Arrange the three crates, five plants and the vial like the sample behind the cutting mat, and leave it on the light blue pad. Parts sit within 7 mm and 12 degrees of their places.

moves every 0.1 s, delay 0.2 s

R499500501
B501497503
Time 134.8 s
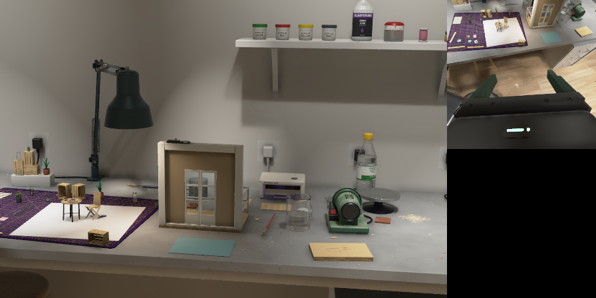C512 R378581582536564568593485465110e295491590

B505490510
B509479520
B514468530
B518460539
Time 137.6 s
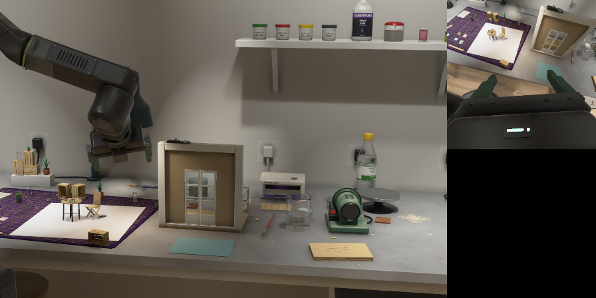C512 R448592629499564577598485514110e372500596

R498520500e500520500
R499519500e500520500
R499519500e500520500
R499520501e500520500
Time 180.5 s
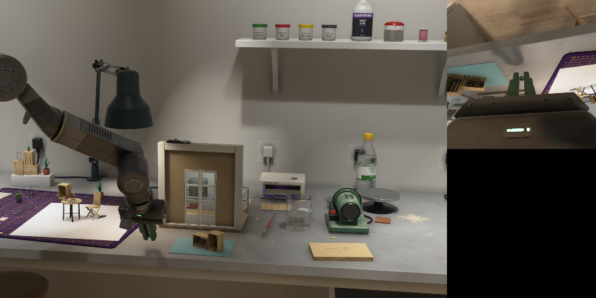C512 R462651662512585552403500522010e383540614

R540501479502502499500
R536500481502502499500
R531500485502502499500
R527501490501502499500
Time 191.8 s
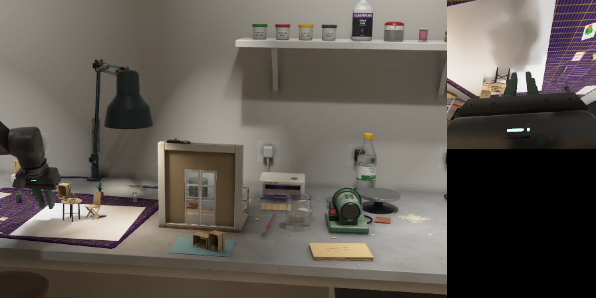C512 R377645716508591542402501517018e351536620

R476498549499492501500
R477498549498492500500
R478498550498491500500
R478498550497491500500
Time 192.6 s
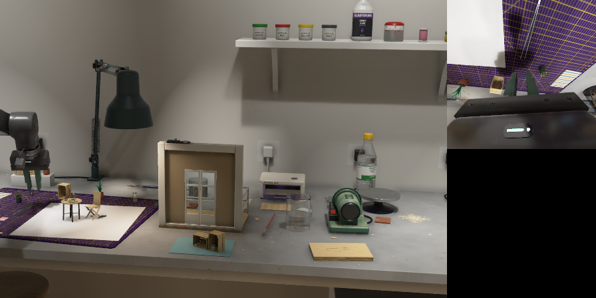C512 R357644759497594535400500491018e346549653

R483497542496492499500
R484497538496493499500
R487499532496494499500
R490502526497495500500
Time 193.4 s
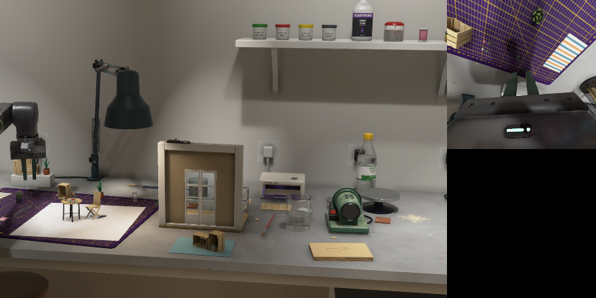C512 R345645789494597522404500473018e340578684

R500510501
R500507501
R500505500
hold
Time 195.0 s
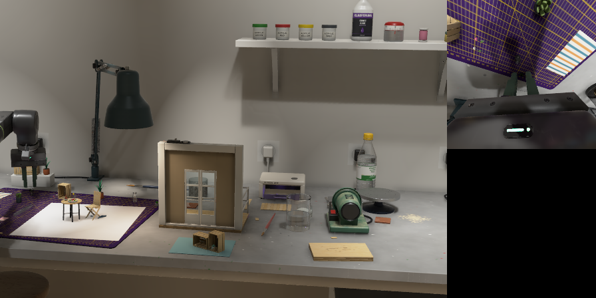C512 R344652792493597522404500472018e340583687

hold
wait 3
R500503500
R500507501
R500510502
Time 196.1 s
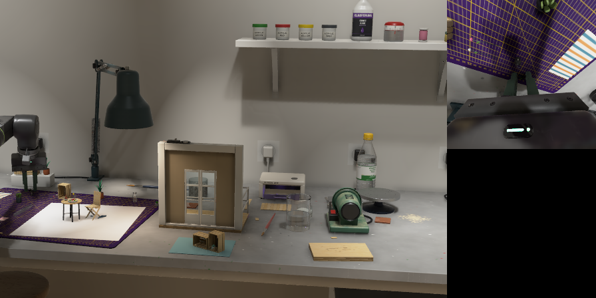C512 R344656793493597522404500472018e340584688

hold
R500499499500500500497
R500499499500500500496
hold
R501499499500500500497
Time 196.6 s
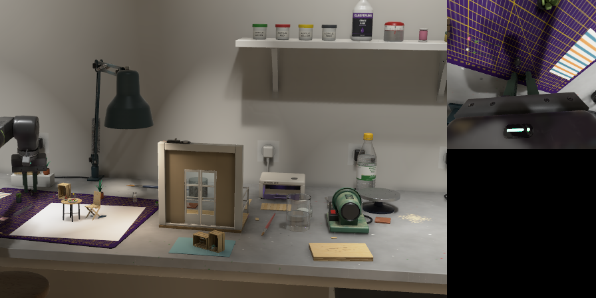C512 R344657793493597521404500472017e340585689

hold
R501499499500500500497
hold
hold
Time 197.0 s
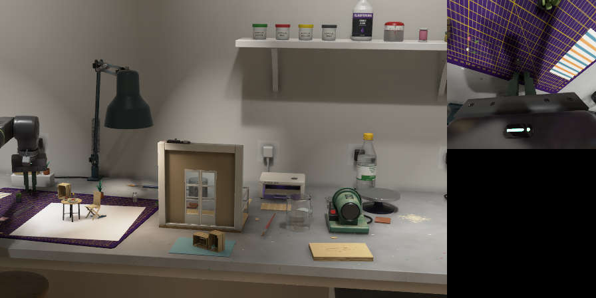C512 R344657793493597521404500472009e340585689

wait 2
R500496498500500500496
R501492497
R501485496501500500500
R503479493501500500509
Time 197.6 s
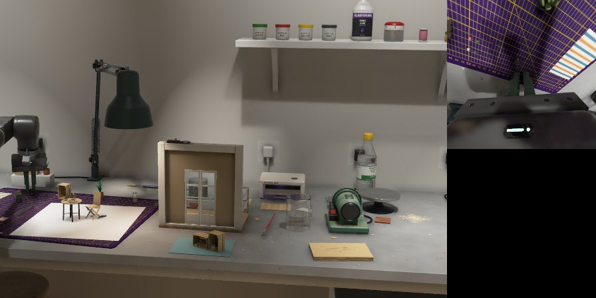C512 R344656793494598521404500472008e340585689

R508474488501502500500
R514475481502503501500
R521477473504505501500
R527480466506507501500
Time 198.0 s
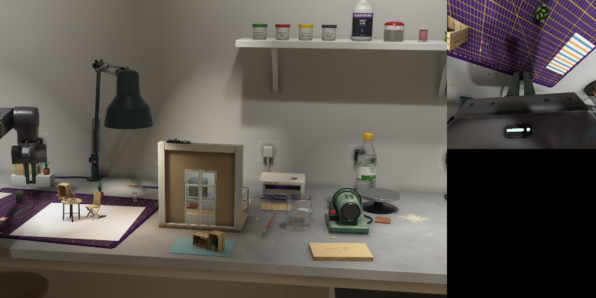C512 R346647789494597523403500474008e340579685

R531483462506508501500
R534486459506508501500
R535489458505508501500
R535489458505508501500
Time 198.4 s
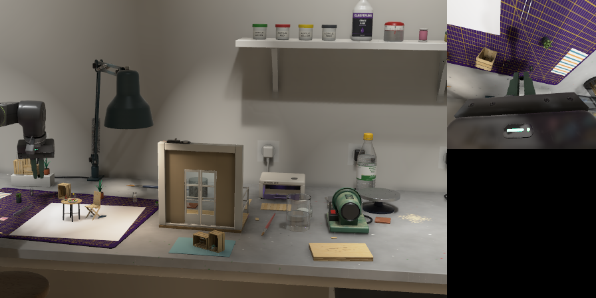C512 R358639774495595532401500484009e346561670

R535490458504508500500
R535490458503508500500
R535490458503508500500
R535491457503508500500
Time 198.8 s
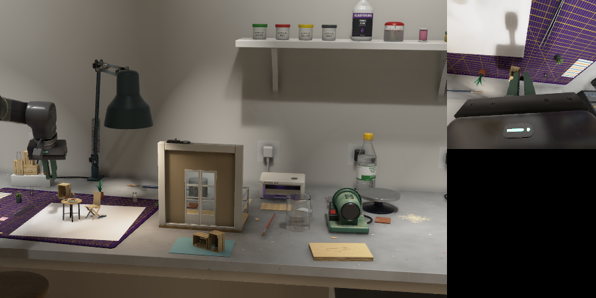C512 R373635756498592539400500496009e351548652

R535492457502508500500
R535493457501508499500
R536495458501508499500
R535497457502509500500
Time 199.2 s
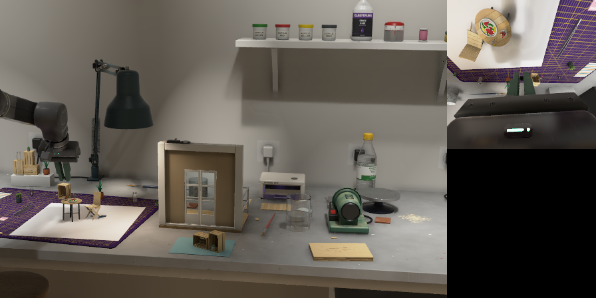C512 R388631738503590543400499508009e355541636

R535499458502509500500
R536501458501508499500
R537504458501508499500
R537506459501508499500
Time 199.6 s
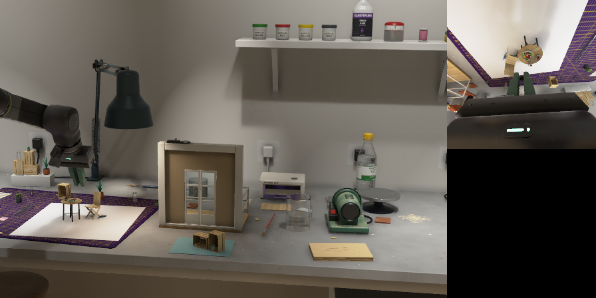C512 R404631719509589545402499521009e357537623

R537508460501508499500
R538510461501508499500
R539511463501508499500
R540511464501508499500
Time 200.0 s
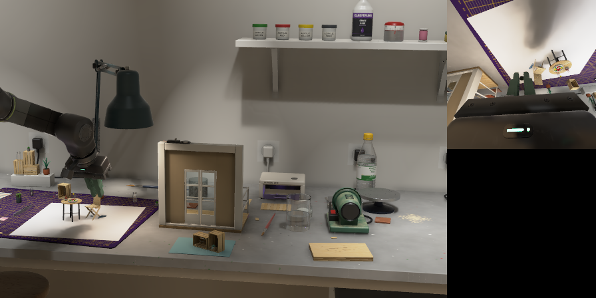C512 R420634701515588545405500532009e358535615

R541511465501507499500
R542511465501507499500
R542511466501507499500
R542511467501507499500
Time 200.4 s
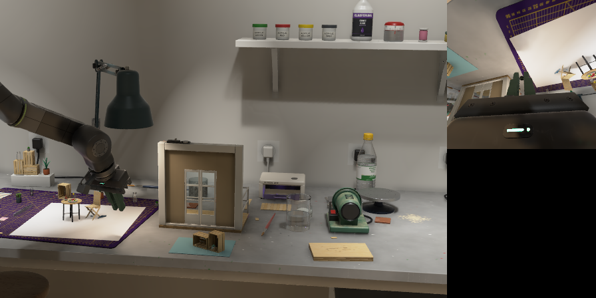C512 R438639685521587545409500542009e363535614

R543511468501507499500
R543512468501507499500
R542511468501507499500
R541510470501506498500
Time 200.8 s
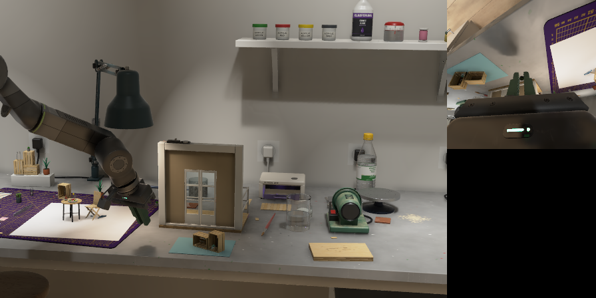C512 R457644671526586544414500551009e372537615

R537510473501505498500
R533509476501505499500
R528507482501505499500
R524507490
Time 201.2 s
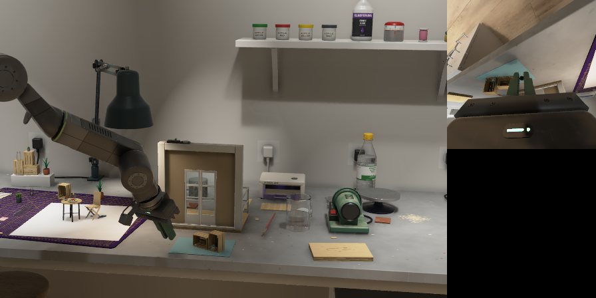C512 R474649658531584544419500559009e383540615

R518507499500502499500
R514507506
R510506509
R508505510
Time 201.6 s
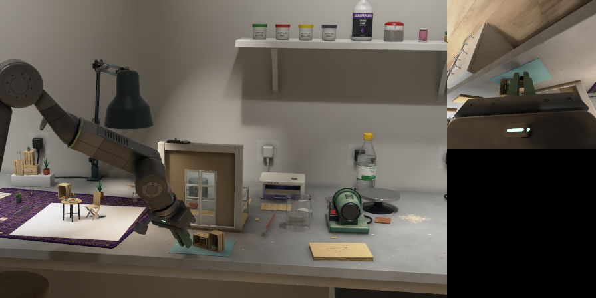C512 R484652655534584543422500562009e392544615

R506504509
R504503507
R502502504
R501500502
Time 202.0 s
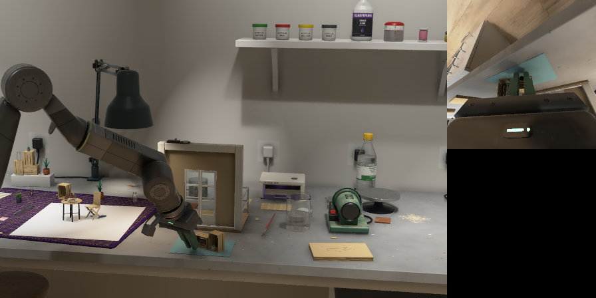C512 R487655659534584543422500562009e396547618

hold
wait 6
R499500501
R498500501
hold
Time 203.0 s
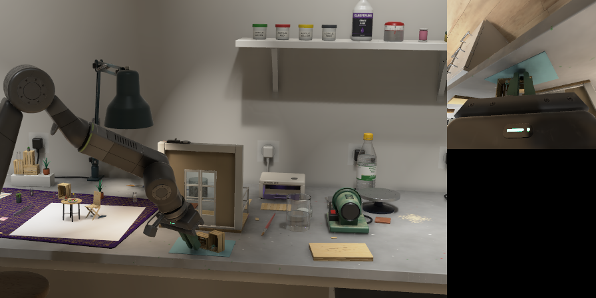C512 R488655660534584543422500562009e397547619

hold
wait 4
R501499501
R502499503
R504499505
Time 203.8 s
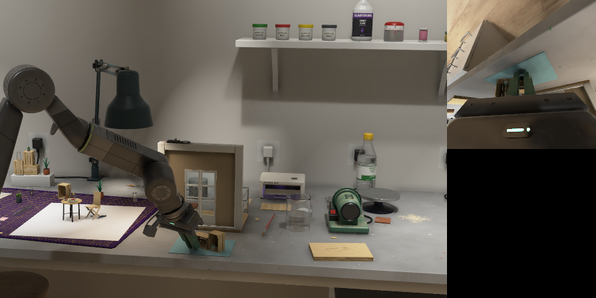C512 R488655660534584543422500562009e397547619

R505500507
R505500507
R504500506
R502500504
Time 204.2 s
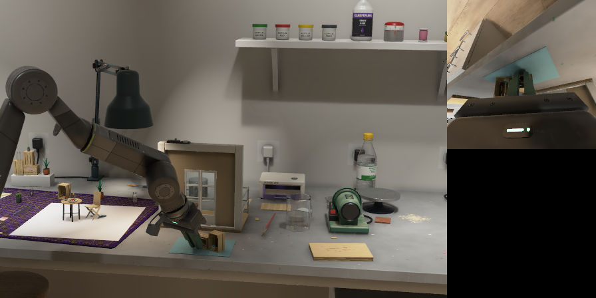C512 R490655662534584543422500562009e399548620

R500500502
hold
R500499500500500500510
R500500500500500500504
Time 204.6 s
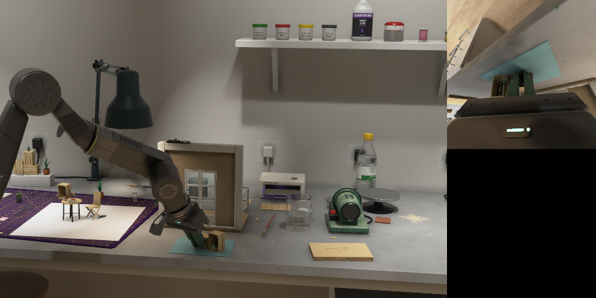C512 R492656664534584543422500562009e400549622

hold
hold
hold
hold
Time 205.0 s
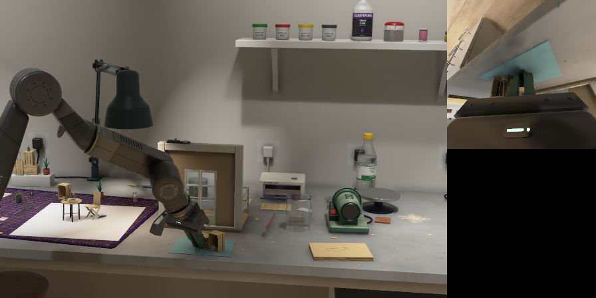C512 R492656664534584543422500562012e400549622

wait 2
R496498497
R493498494
R488497491
R481495492
R472492499500499500500
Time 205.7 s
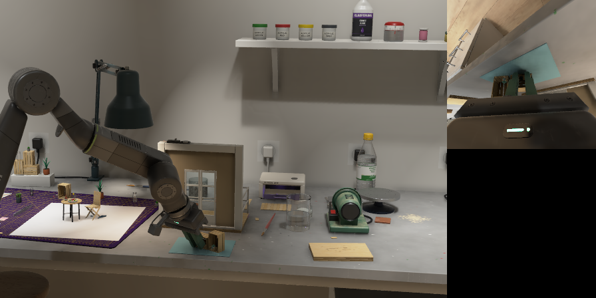C512 R491656664534584543422500562013e399549621

R465490509
R459488519500498500500
R455487526500498500503
R454486530500498501500
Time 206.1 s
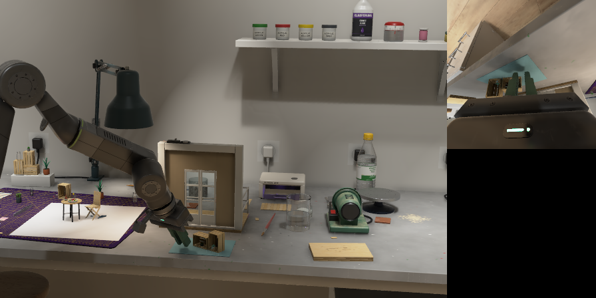C512 R479653663534584543421500562013e390544619

R455486531500497501511
R456486531500497500500
R456486532500498500510
R457485533500497500500
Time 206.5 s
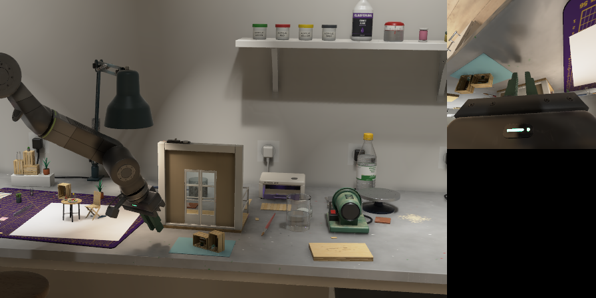C512 R460647676532584544419500559024e376539619

R458485533500497500509
R458485534500497501500
R458485535499497501508
R459486536499496501500
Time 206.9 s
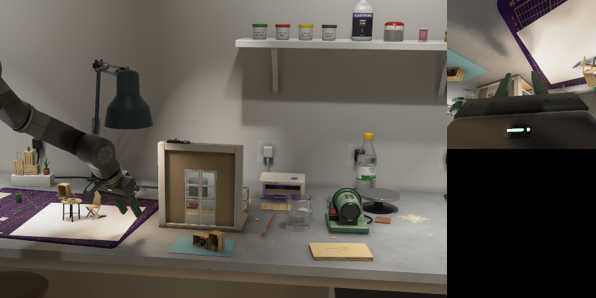C512 R444642688531584545417500556042e365537618

R460487536500496501504
R461487537500497500500
R462489539500497500500
R463491540500496501500
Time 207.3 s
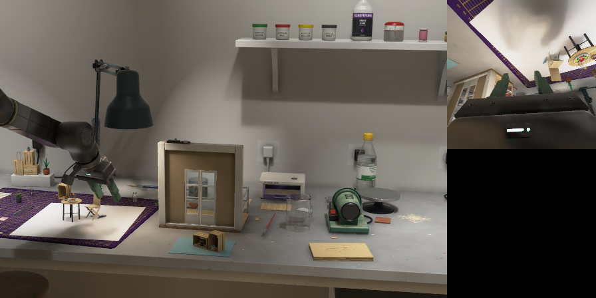C512 R424635706527585545414500551055e359536619

R464494541500496501500
R464496542500496501500
R465498543500496501500
R466499543500497500500
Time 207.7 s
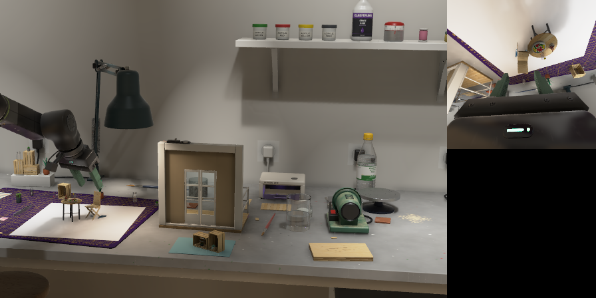C512 R408631724525586545412500547055e356537625

R466500543500497500500
R467501542500496501500
R468502541500497501500
R471501538500497500500
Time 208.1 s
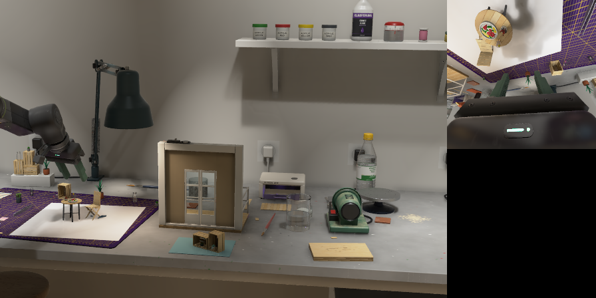C512 R393631743522586546410501543055e353541637

R474501534500497500500
R478502528
R483504523500498500500
R489507518500498500500
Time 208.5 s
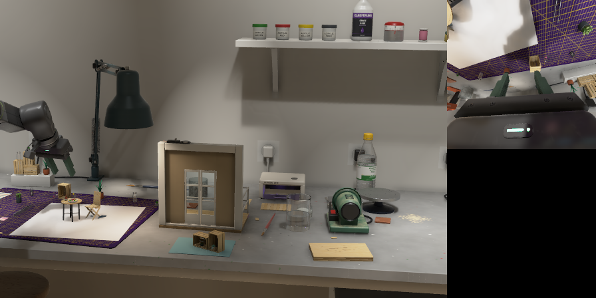C512 R380632760520587546408501539055e350547650

R495509513
R498511509
R501511505
R502510503
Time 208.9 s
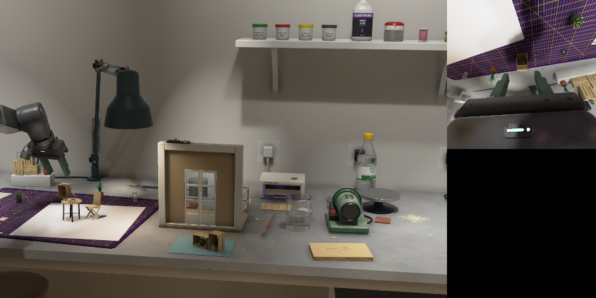C512 R375635768519587546407501537055e348552657

R502507502
R501505502
hold
R500500499
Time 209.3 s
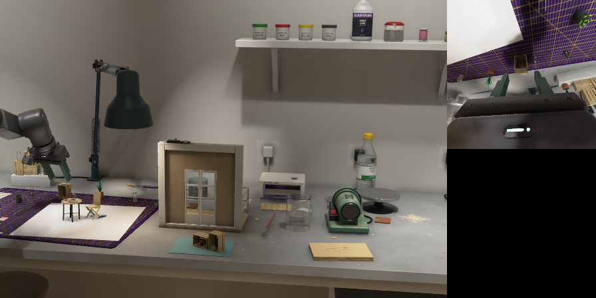C512 R375640771519587546407500537055e348554660

hold
R500500499
hold
hold
hold
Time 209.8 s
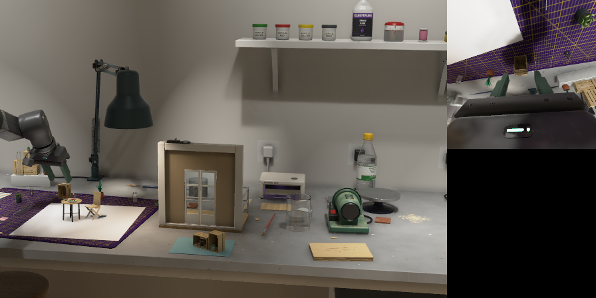C512 R375641771519587546407500537055e348554661

hold
hold
R501499499
hold
R501499499
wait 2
R501502500500500500497
R502506503
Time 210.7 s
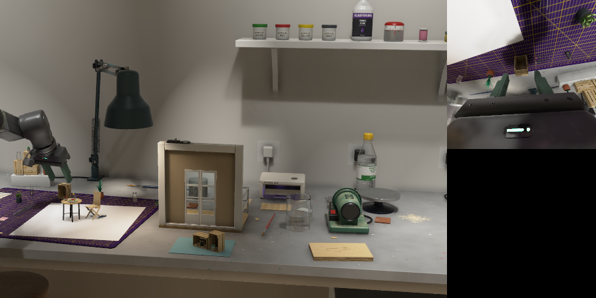C512 R376641771519587546407500537055e348554661

R503511505
R503513507500500500497
R503513507
R503511506501500500497
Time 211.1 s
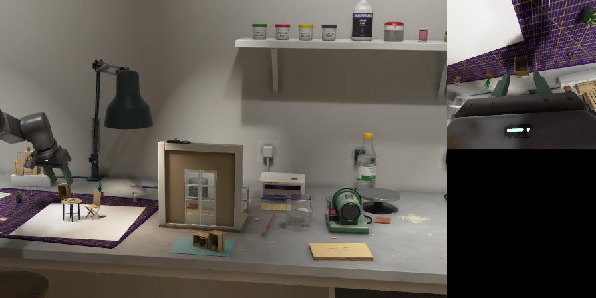C512 R376644773519587546407500537052e349556663

R502508503
R501503501
R501500500
hold
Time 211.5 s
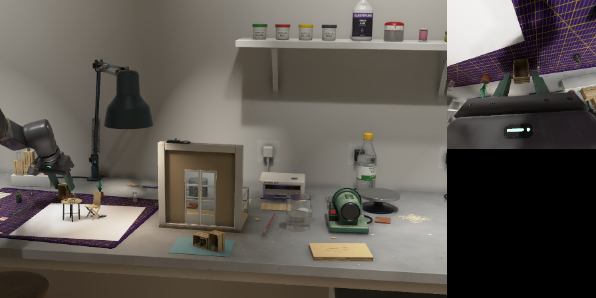C512 R377649776519587546407500537046e349559667

R500499499500500500497
hold
R500499499500500500497
hold
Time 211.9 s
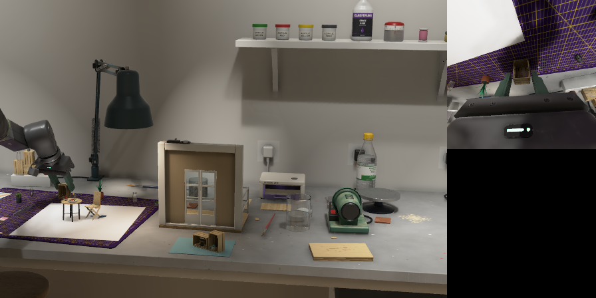C512 R378649776519586547407500537043e349559667

R500499499500500500497
hold
R500499499500500500497
hold
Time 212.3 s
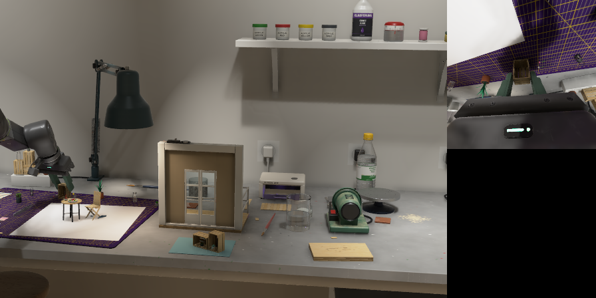C512 R378649776519587546407500537037e349559667

R500500499500500500497
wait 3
R500496499
R500491498
R500483496
